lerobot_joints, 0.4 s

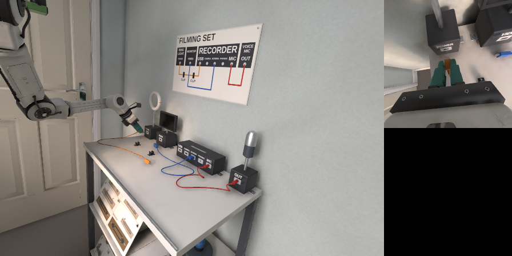R joints -77 32 61 78 -42 -57 -159, 883 251 61, 64 -2 -76, -1 -100 1, 16. Torso joints 526. Base. Camera 354 -712 383, 69 68 -25, 72 -69 12
{"j1.pos": -76.5, "j2.pos": 32.3, "j3.pos": 61.1, "j4.pos": 78.4, "j5.pos": -42.2, "j6.pos": -56.9, "j7.pos": -158.6, "grip.pos": 17, "t1.pos": 525.9, "forward.pos": 0.0, "left.pos": 0.0, "turn_left.pos": 0.0}

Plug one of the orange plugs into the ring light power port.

{"j1.pos": -73.5, "j2.pos": 34.4, "j3.pos": 61.1, "j4.pos": 74.5, "j5.pos": -43.3, "j6.pos": -54.3, "j7.pos": -159.3, "grip.pos": 9, "t1.pos": 525.3, "forward.pos": 0.2, "left.pos": -0.1, "turn_left.pos": 0.0}
